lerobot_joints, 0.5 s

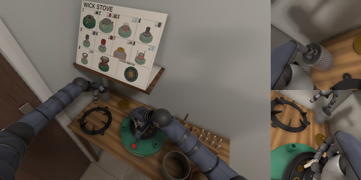R joints 27 13 -53 103 26 -65 7, 465 69 169, 6 8 -100, 63 77 10, 0, tips 18 36 107, 19 55 108, 7 43 69, -9 41 61, -21 40 55. L joints 37 40 -39 72 42 -50 16, 644 347 132, 0 0 -100, -100 4 0, 94, tips 15 8 124, 24 -102 126, 6 -102 126, -10 -40 66, -22 -39 60. Torso joints 828. Base. Camera 129 14 770, 68 12 -72, 18 -98 0
{"right_j1.pos": 27.4, "right_j2.pos": 13.4, "right_j3.pos": -52.9, "right_j4.pos": 102.8, "right_j5.pos": 25.8, "right_j6.pos": -65.2, "right_j7.pos": 7.2, "right_grip.pos": 0, "right_thumb_x.pos": 17.8, "right_thumb_y.pos": 35.9, "right_thumb_z.pos": 106.5, "right_index_x.pos": 18.7, "right_index_y.pos": 54.7, "right_index_z.pos": 108.1, "right_middle_x.pos": 6.5, "right_middle_y.pos": 43.3, "right_middle_z.pos": 68.8, "right_ring_x.pos": -9.5, "right_ring_y.pos": 40.9, "right_ring_z.pos": 61.1, "right_little_x.pos": -21.2, "right_little_y.pos": 40.2, "right_little_z.pos": 54.9, "left_j1.pos": 36.5, "left_j2.pos": 40.4, "left_j3.pos": -38.9, "left_j4.pos": 71.7, "left_j5.pos": 41.8, "left_j6.pos": -50.4, "left_j7.pos": 16.0, "left_grip.pos": 98, "left_thumb_x.pos": 15.2, "left_thumb_y.pos": 7.8, "left_thumb_z.pos": 124.3, "left_index_x.pos": 24.1, "left_index_y.pos": -101.5, "left_index_z.pos": 125.7, "left_middle_x.pos": 5.9, "left_middle_y.pos": -101.5, "left_middle_z.pos": 125.5, "left_ring_x.pos": -9.9, "left_ring_y.pos": -40.0, "left_ring_z.pos": 66.1, "left_little_x.pos": -21.5, "left_little_y.pos": -39.0, "left_little_z.pos": 59.7, "t1.pos": 827.9, "forward.pos": 0.0, "left.pos": 0.0, "turn_left.pos": 0.0}

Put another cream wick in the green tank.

{"right_j1.pos": 26.8, "right_j2.pos": 13.3, "right_j3.pos": -53.2, "right_j4.pos": 101.5, "right_j5.pos": 25.3, "right_j6.pos": -63.6, "right_j7.pos": 6.8, "right_grip.pos": 0, "right_thumb_x.pos": 18.4, "right_thumb_y.pos": 38.6, "right_thumb_z.pos": 105.4, "right_index_x.pos": 18.7, "right_index_y.pos": 52.3, "right_index_z.pos": 106.9, "right_middle_x.pos": 6.4, "right_middle_y.pos": 43.3, "right_middle_z.pos": 68.7, "right_ring_x.pos": -9.6, "right_ring_y.pos": 41.0, "right_ring_z.pos": 61.0, "right_little_x.pos": -20.9, "right_little_y.pos": 40.2, "right_little_z.pos": 54.8, "left_j1.pos": 36.5, "left_j2.pos": 40.4, "left_j3.pos": -38.9, "left_j4.pos": 71.7, "left_j5.pos": 41.8, "left_j6.pos": -50.4, "left_j7.pos": 16.0, "left_grip.pos": 98, "left_thumb_x.pos": 15.3, "left_thumb_y.pos": 7.9, "left_thumb_z.pos": 124.8, "left_index_x.pos": 23.7, "left_index_y.pos": -101.0, "left_index_z.pos": 125.5, "left_middle_x.pos": 5.9, "left_middle_y.pos": -102.2, "left_middle_z.pos": 125.4, "left_ring_x.pos": -10.7, "left_ring_y.pos": -40.1, "left_ring_z.pos": 66.2, "left_little_x.pos": -21.3, "left_little_y.pos": -39.1, "left_little_z.pos": 59.7, "t1.pos": 827.8, "forward.pos": -0.1, "left.pos": 0.0, "turn_left.pos": 0.0}
